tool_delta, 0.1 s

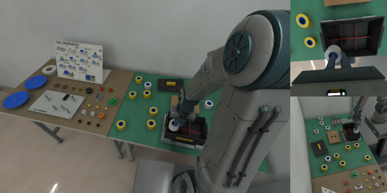R 176 622 341, 0 100 0, 97 0 -23, 20. Base. Camera 1571, 0 76 65, 100 0 0

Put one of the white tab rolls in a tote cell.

R500500514500500500499 B500500500
